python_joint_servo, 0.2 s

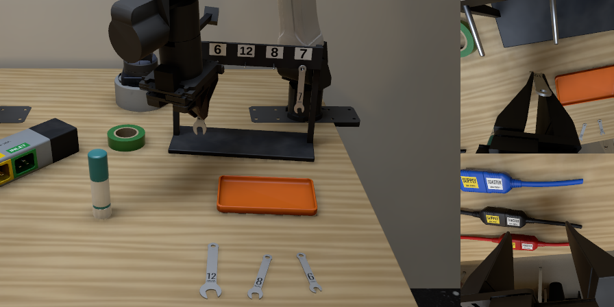R joints 2 25 71 84 93 -1, 398 -298 130, -1 -5 -100, -4 100 -5, 75. L joints 42 16 94 78 88 14, 248 106 95, -12 6 -99, 47 88 0, 11. Camera 1103 90 492, -87 6 -48, 6 100 3
right.servo_j([0.033, 0.445, 1.244, 1.462, 1.621, -0.010])
right.gripper.move(0.075)
left.servo_j([0.739, 0.283, 1.636, 1.356, 1.536, 0.250])
left.gripper.move(0.011)

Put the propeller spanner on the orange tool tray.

left.servo_j([0.703, 0.239, 1.678, 1.291, 1.562, 0.101])
left.gripper.move(0.009)
